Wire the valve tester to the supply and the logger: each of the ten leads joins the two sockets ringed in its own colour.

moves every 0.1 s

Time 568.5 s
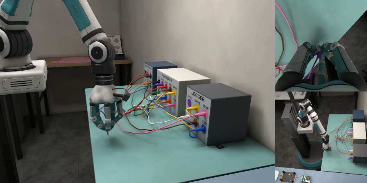C517 R472584421503599490400503506007t500490643i511496643m506508642r494513644l488493644e416440452

R505492503497493497500
R510485506495488495500
R515479508494483493500
R518477509493480491500
R521477510492479490500i476508480m487481483r510475482l525515479
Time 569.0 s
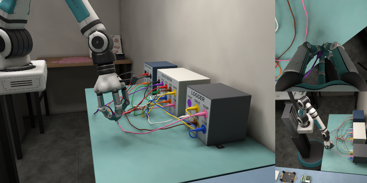C517 R481575424519597482404514477007t500490643i511496643m506508643r494513644l488493644e410436458

R524478511492479489500
R526479512492479488500
R529481514493480486500
R532484515494480485500
R536487515494481484500
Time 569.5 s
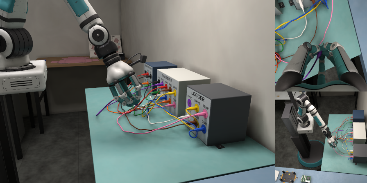C517 R496565431546587482423528443007t500490643i511496643m506508642r494513644l488493644e405433462

R539491516495482483500t500514490i475508479r509475482
R539496517495481483500
R538501516494480484500
R536504513493480486500i475508478l524516479
R533507511492480488500
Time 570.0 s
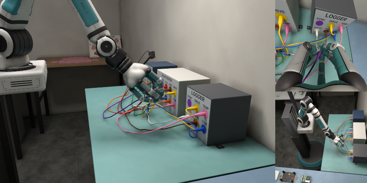C517 R519564440574567496463537415006t500490643i511496643m506508642r494513644l488493644e415438460

R530508510492479489500
R528509509493478489500t500514491r508474482
R526510508494479489500
R523510507495481490500
R517508504496486492500
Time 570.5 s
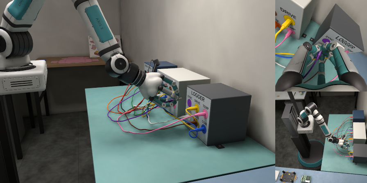C517 R534569446583552519503529404007t500490643i511496643m506508642r493513644l488493644e429449453

R510505502497491495500
R504501501
R501499501500499499500i475509477m488482484r507474482l524517479
hold
hold
hold
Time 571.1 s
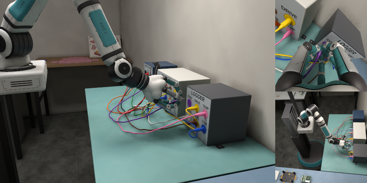C517 R537569447584550522510527404007t500490643i511496643m505508642r493513644l488493644e433452451

R501499497499500505500
R504498495498500510500
R506497494497500513500
R506498494496500512500i474508476r507473482l524518478
R506499496497500507500
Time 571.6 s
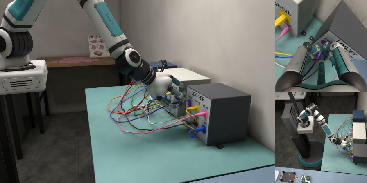C517 R539570444574564520506524403007t500490643i511496643m505508642r493513644l488493644e431450452

R505502498
R503504499m488482485l523518479
R501503499
R500502499
R501501499
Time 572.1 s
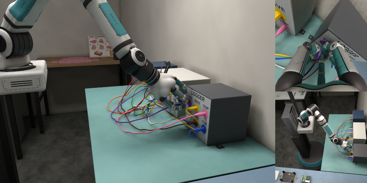C517 R541572443573566520505523403007t500490643i511496643m505508642r493513644l488493644e433452452

R502499501
R502498502
R502498501
R502498501
hold
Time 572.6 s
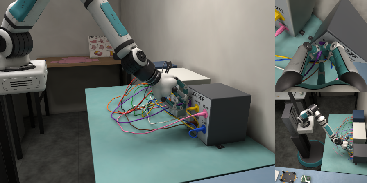C517 R542571444573566520505523403007t500490643i511496643m505508642r493513644l487494644e434453452

Rt500513491i474509475m489482485r506472481l523519479
hold
hold
R499500501502500493500t500519486i467511465m484475476r512466472l532522468
R498501500504500486500t500521484i466511463m483474474r514465469l533522465
R497500499504500483500i466511461m483473473r514465468l533523464
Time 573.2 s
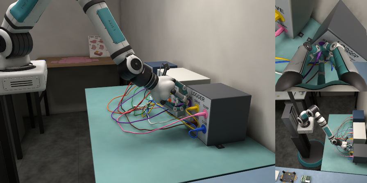C517 R542572444580556522508526404006t500491642i510497643m505508642r493513644l488494644e435454451

R498499499504500483500i466511461
R498498500504500483500
R498499500505500483500
R499500500505500483500t501520484i472508474m484472472r514464466
R500499500504500484500
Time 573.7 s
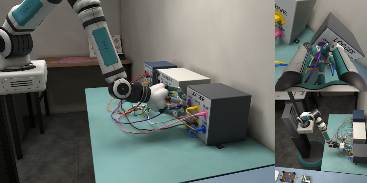C517 R542572444593528525516530406005t500492642i508498640m504508642r493513644l488494644e440462445

R501497500501500495500
R503496501498500507500
R505495502497500512500
R507495502497500511500
R507497502498500504500
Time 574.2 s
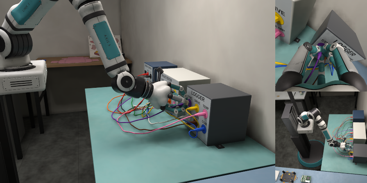C517 R543571444589539524513528405005t500492642i508498640m504508642r493513644l488494644e439460447

R506499502500500497500
R509500502502501492500
R512500502503501490500m485471472l532523465
R513499503502500493500t500521483m482472469r520469468l535514467
R514498503
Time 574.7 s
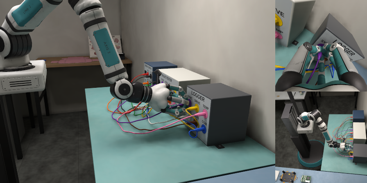C517 R544572444593529524515530406005t500492642i507499640m504508642r494512643l490493643e442464446

R517498504
R515500504
Rl532517468
hold
R514500503
hold
R513500503
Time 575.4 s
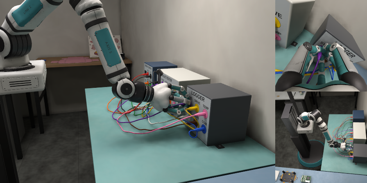C517 R545571444593529524515530406005t500492641i507499640m504508642r494512643l490493643e442464446

R507499501
R501499500500500500500
R499499500
R498499500
hold
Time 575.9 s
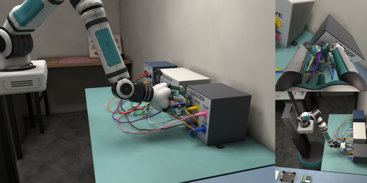C517 R545571444593529524515530406005t500492641i507499640m504508642r494512643l490493643e442463446

hold
Rt500511492i485504488m490484486r511482486l519509486
Rt500501500i499500500m500499500r500499500l501500500
Rt500499500i501500500m500501500r500501500l500500499
R499500500l500500499
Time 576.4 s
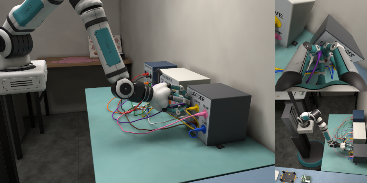C517 R544571444593529524515530406010t500490643i510498642m506510643r493515644l487491644e441463446

Rt500499499i500500499m500501499r500500499l500501499
Rt500492502i507497502m505506501r495504501l494501501
Rt500490503i509496504m507507503l493501502
Rt500490503i509496504m506507503r495503502l493501502
Rt500494502i506498503m504504502
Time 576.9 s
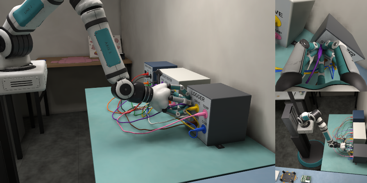C517 R544572444593529524515530406026t500480645i517495644m512517645r488518646l480492646e442464446

Rt500495502i506498503r498501501l497500501
R499498500i507498503
R498497500i507498503
R494495499t500498501i507498503
R488492498t500501500i507498502
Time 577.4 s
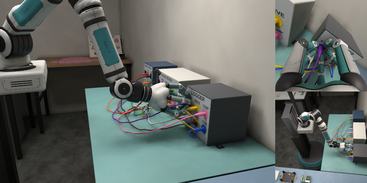C517 R542571444593529524515530406031t500476647i523493647m513518646r486519646l478492646e441463446

R482487496t500501500i503499501
R477481494500501500500i499500500m501501501
R472476493499502501500
R466472492499503503500t500499500
R462469491498505504500
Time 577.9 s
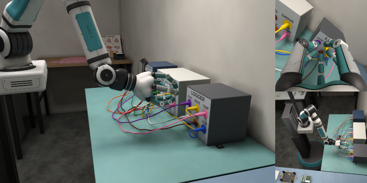C517 R528559440593532520511529405031t500476647i524492647m514519647r486519646l478492646e429451447

R460467491497507504500
R460467491496507504500
R461468491496507504500
R468474493496507504500
R479482495497505503500l499500500
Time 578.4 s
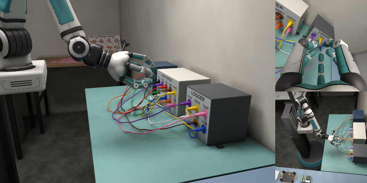C517 R508544435592539506496522403031t500476647i523492647m514519647r486519646l478492646e404434456

R489490497
R496496498500501500500
R499499499500501500500
hold
hold
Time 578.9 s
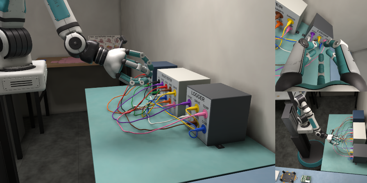C517 R507542434592540504495522403031t500476647i523492647m514519647r486519646l477492646e400432458

hold
hold
hold
hold
hold
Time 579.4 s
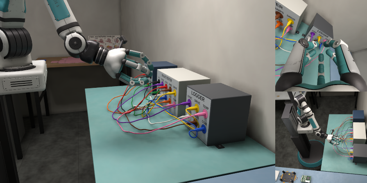C517 R507542434592540504495522403031t500476647i523492647m514519647r486519646l477492646e400432458

hold
hold
hold
hold
hold
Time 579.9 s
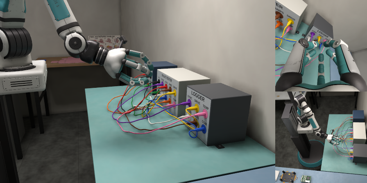C517 R507542434592540504495522403031t500476647i523492647m514519647r486519646l477492646e400432458

done
